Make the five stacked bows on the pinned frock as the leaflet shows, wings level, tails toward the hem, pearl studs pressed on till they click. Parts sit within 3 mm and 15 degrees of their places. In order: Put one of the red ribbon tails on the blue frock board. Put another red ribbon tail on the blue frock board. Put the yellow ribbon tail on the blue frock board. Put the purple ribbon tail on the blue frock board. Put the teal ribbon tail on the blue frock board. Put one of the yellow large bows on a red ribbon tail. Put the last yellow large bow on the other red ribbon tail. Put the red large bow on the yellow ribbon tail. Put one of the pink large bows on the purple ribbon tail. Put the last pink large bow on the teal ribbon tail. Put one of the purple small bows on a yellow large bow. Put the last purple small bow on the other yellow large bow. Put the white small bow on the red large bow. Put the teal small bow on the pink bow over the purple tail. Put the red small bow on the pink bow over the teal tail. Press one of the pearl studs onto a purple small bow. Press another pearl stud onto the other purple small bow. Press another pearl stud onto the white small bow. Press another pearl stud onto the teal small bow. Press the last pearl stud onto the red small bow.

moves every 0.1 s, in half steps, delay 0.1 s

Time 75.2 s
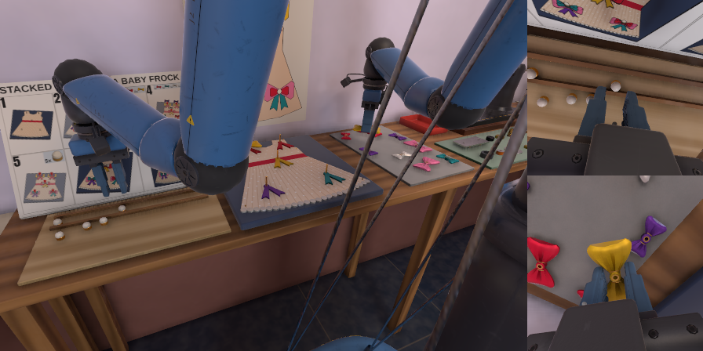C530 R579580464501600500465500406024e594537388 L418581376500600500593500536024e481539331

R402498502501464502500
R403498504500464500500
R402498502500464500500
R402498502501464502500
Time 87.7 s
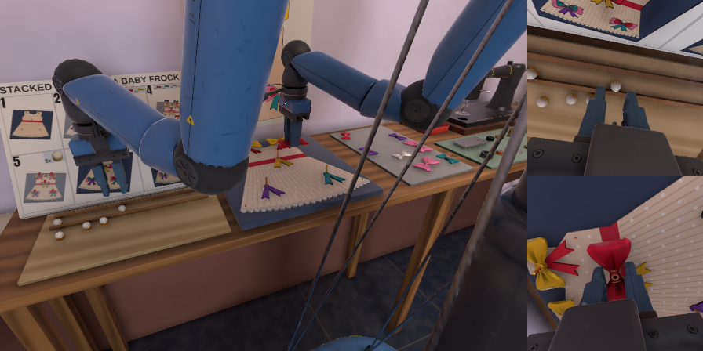C530 R519579436500600501536501407025e576536382 L418581376500600500593500536024e481539331

R482504493
R468504488
R458504484
R460504485
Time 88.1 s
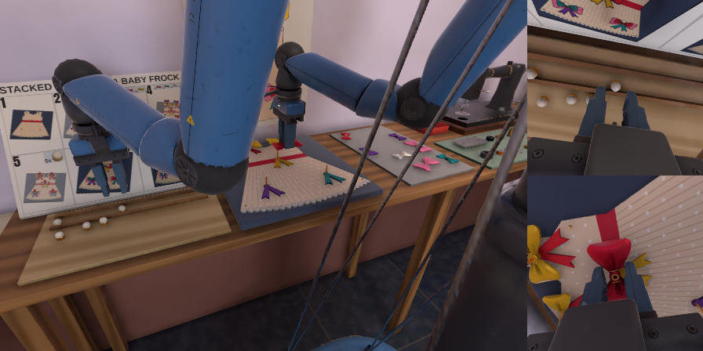C530 R512580433500600500536500407025e573535383 L418581376500600500593500536024e481539331

R468504488498500501500
R484506494
R497508497
R500508500
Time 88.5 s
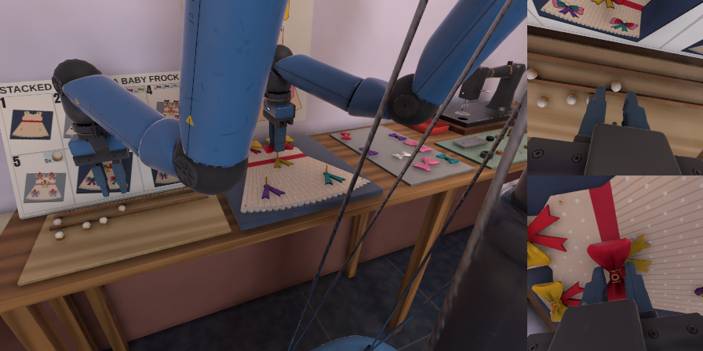C530 R508582432500600500536500407025e570534383 L417581376500600500593500536024e481539331

R500508500
R502512499
R502518499
R500522500
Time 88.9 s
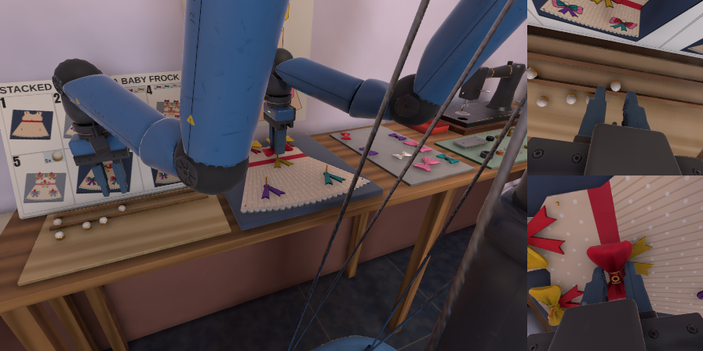C530 R508584432500600500536500407024e571534383 L418581376500600500593500536024e481539331

R500522500
R499518498
R500512500
hold
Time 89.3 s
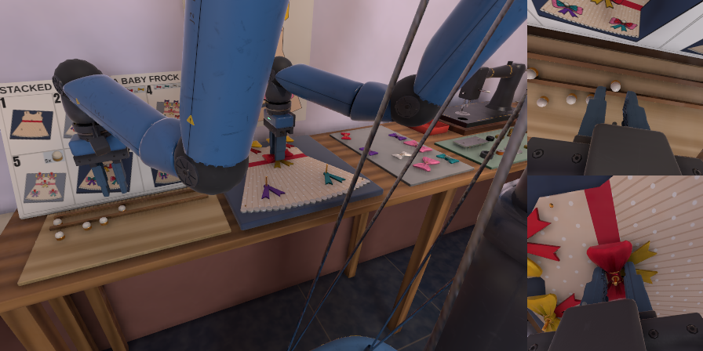C530 R508588432500600500536500407024e571534383 L418581376500600500593500536024e481539331

hold
hold
R499500498500500500515
R499500498500500500509
hold
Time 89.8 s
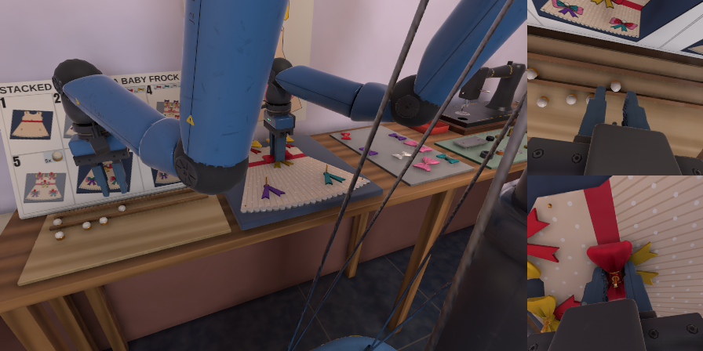C530 R508589432500600500536500407024e571534383 L418581376500600500593500536024e481539331

hold
R500498500
hold
hold
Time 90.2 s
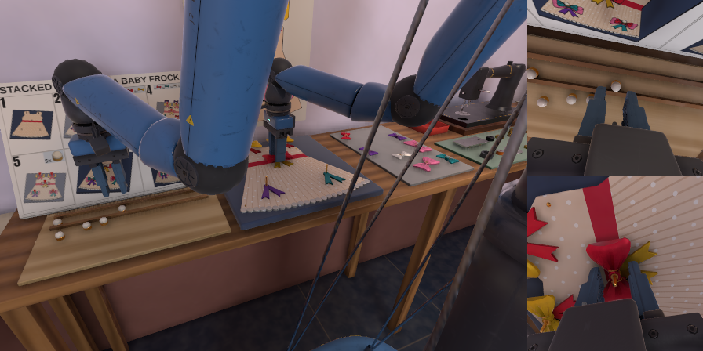C530 R508589431500600500536500407033e571534383 L417581376500600500593500536024e481539331

hold
R500488500
R503474501
R515458500
R532452499500498500500
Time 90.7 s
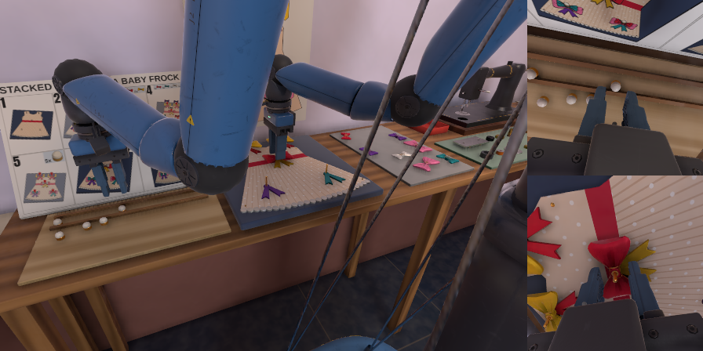C530 R508585432500600500536500407033e572534383 L417581376500600500593500536024e481539331

R562470497500494500500
R591492497500490500504
R604500498499490498500
R604500498499490498500
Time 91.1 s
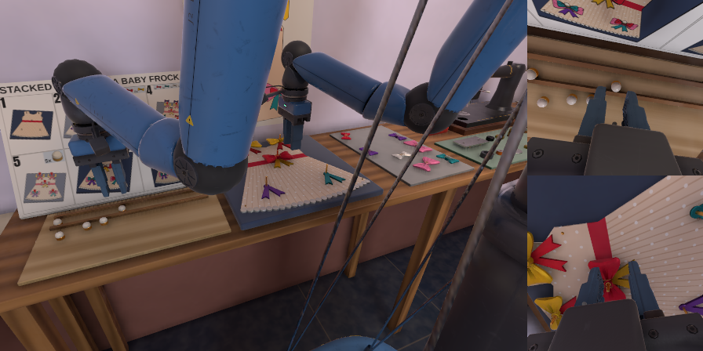C530 R521579431499600500540500408033e579537379 L417581376500600500593500536024e481539331

R603500496500490500500
R603502496502490499500
R603502496501490497500
R603500496499490498500
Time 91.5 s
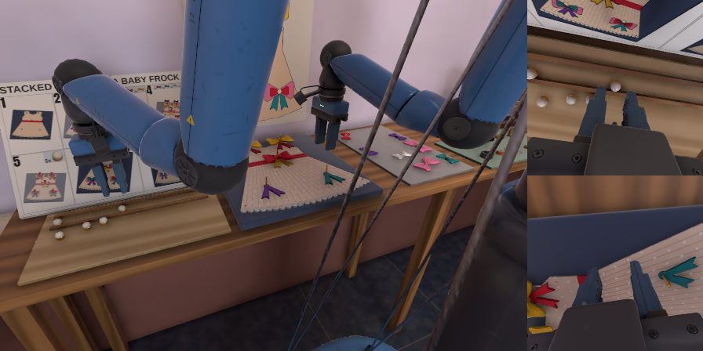C530 R547579430499600500548501412037e595541367 L418581376500600500593500536024e481539331

R604500498499490498500
R602502498501488497503
R602502498501488497500
R604502498499490498500
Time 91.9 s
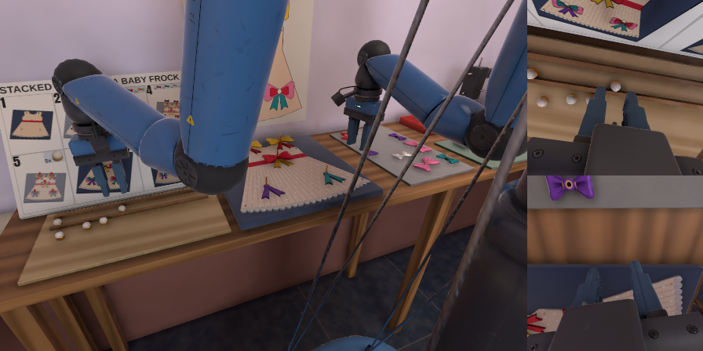C530 R567579430499600500554500416037e600542360 L418581376500600500593500536024e481539331

R603504496499490498500
R603504496501490497496
R604506498501490497500
R602506498499490498500
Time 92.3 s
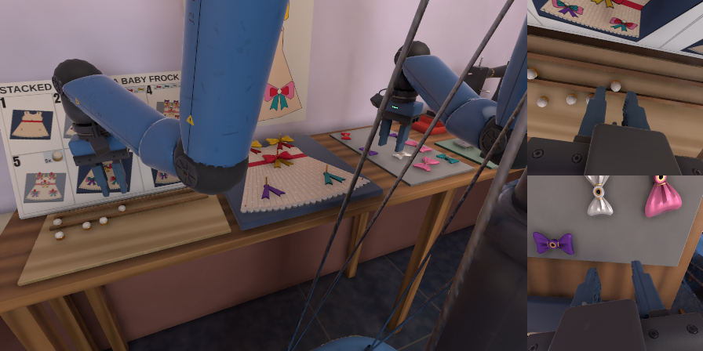C530 R590580429499600500561500421040e601541352 L418581376500600500593500536024e481539331

R596506499499490498506
R585504499501492497500
R562504501501494497500
R538502501
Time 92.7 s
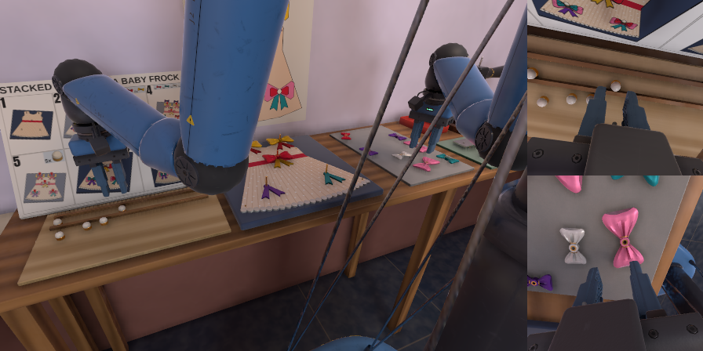C530 R611581428499600500566500425036e598541351 L418581376500600500593500536024e481539331

R518502501
hold
hold
R500498500
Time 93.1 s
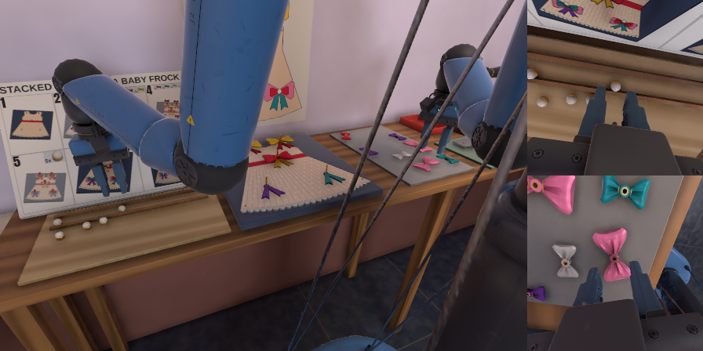C530 R616581428500600500567500426036e598541352 L418581376500600500593500536024e481539331

hold
hold
hold
R500512500
R500526500
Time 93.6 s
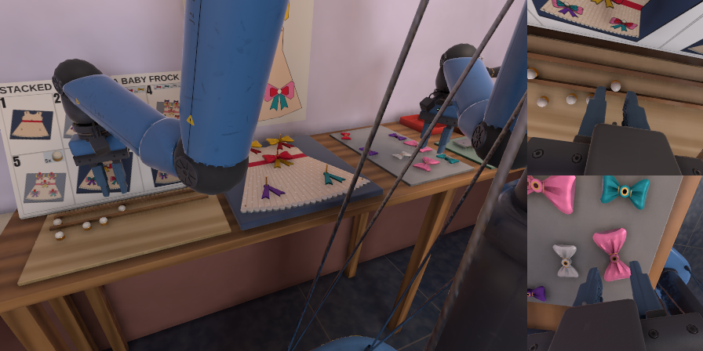C530 R616581428500600500567500426036e598541352 L418581376500600500593500536024e481539331

R500538500
R500546500
R500540500
R500528500
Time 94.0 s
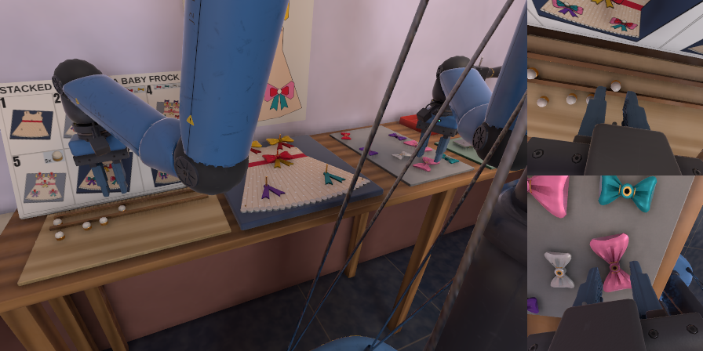C530 R616589428500600500567500426036e597541351 L418581376500600500593500536024e481539331

R500514500
R499504498
hold
R500500500500500500464
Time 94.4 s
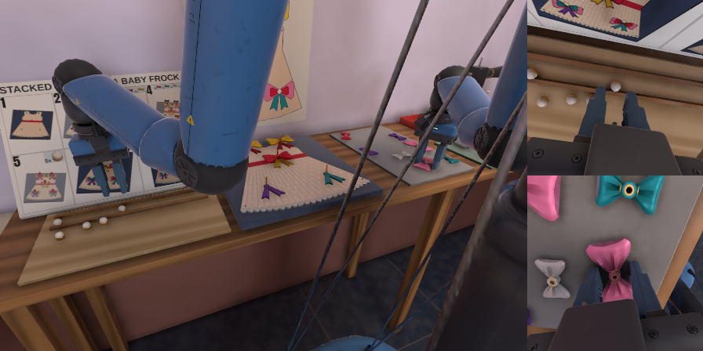C530 R616593428500600500567500426036e597541350 L418581376500600500593500536024e481539331

hold
hold
hold
hold
hold
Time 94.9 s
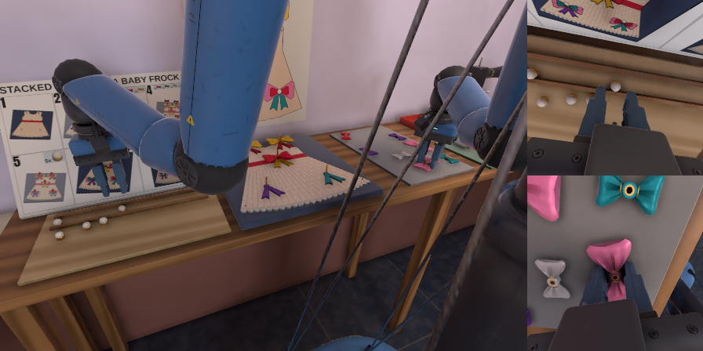C530 R616593428500600500567500426025e597541351 L418581376500600500593500536024e481539331

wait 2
R500486500
R498470501
R493448499
R480436494
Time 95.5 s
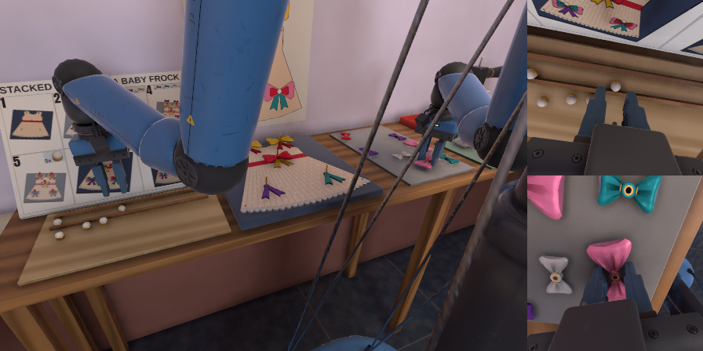C530 R615590428500600500567500426025e597541351 L418581376500600500593500536024e481539331

R447454484500504500500
R417478476498510501500
R404492471499512503500
R399498470501510502500
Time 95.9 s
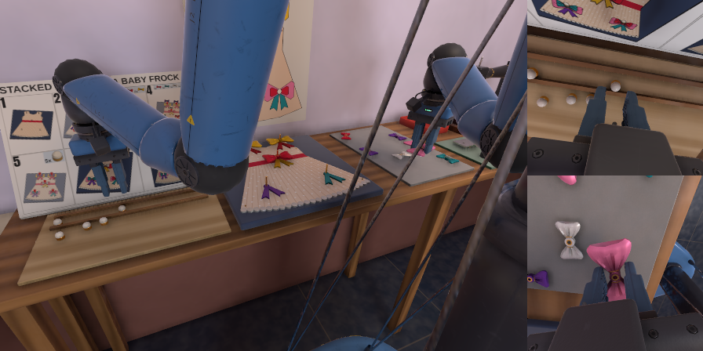C530 R602580424501600500564499423024e600540346 L418581376500600500593500536024e481539331

R397502471501510502500
R397500471499510503500
R397500469499512503500
R395500470499512503500
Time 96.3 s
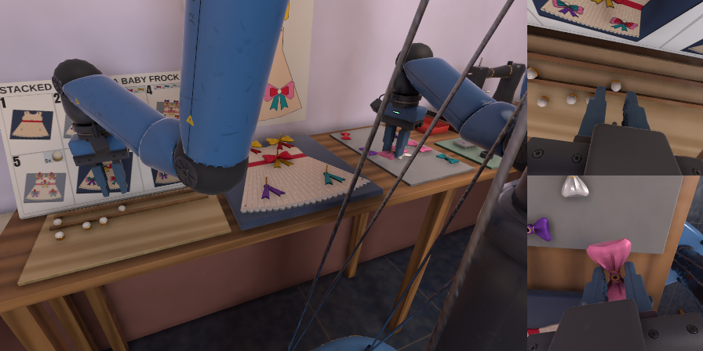C530 R579580418501600500558500418024e606540345 L418581376500600500593500536024e481539331

R397502471499510503500
R397500471499510503500
R397500469499512503500
R397500469498512501500
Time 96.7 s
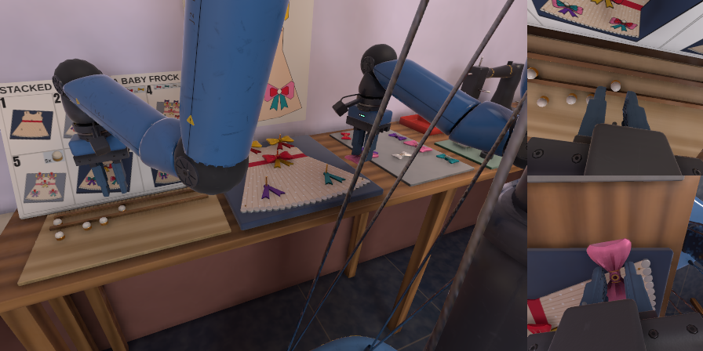C530 R559580412501600501552500414024e607541351 L418581376500600500593500536024e481539331

R395500470498510501500
R395500470499510503500
R397500471499510503500
R397498471499510503500
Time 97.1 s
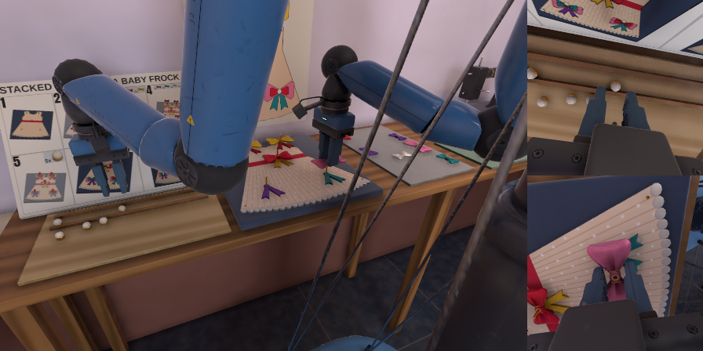C530 R536580406501600500545500410024e599542361 L418581376500600500593500536024e481539331

R403498473500510500500
R412500475500510500500
R436500480499508503500
R462500488
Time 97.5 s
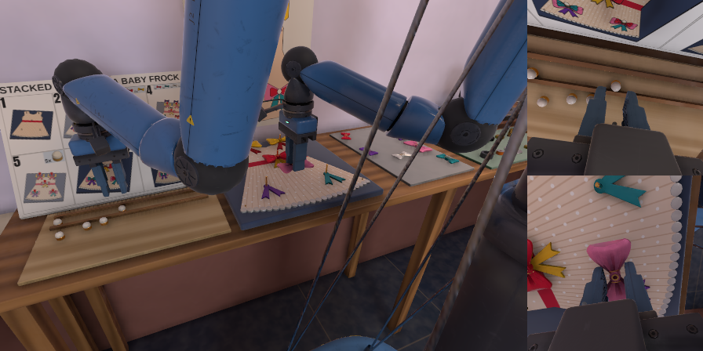C530 R514579399501600500537500407024e583540368 L417581376500600500593500536024e481539331

R482500495
hold
hold
hold
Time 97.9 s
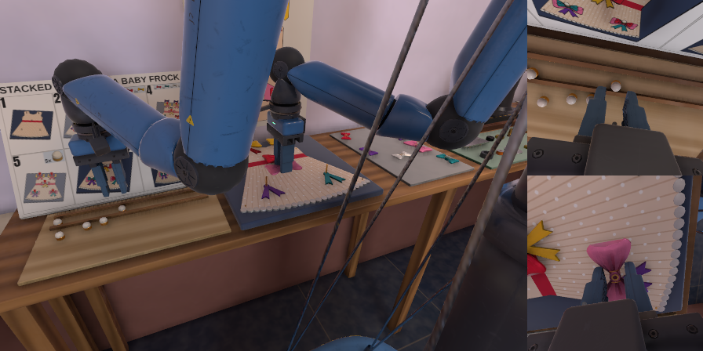C530 R510579398500600500536500407025e582539368 L418581376500600500593500536024e481539331

R492500497
R482502493
R468504488
R460506483
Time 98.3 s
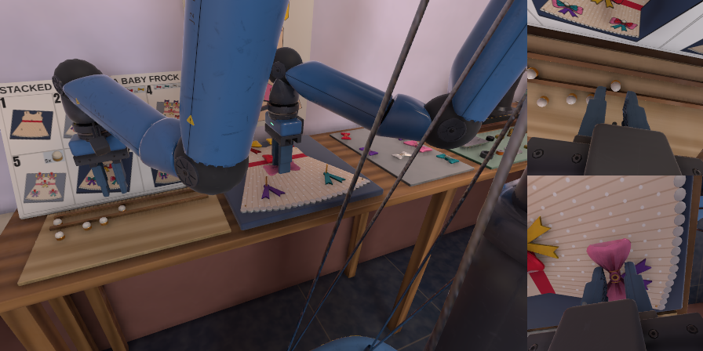C530 R508580398500600500536500407025e580539368 L418581376500600500593500536024e481539331

R460504485
R470504487
R484506494
R497508497
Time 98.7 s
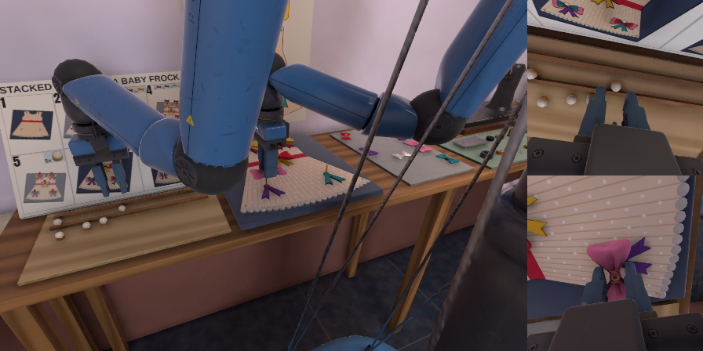C530 R500581395500600500536500407025e574538369 L417581376500600500593500536024e481539331

R502508499
R502508499
R500510500
R500516500
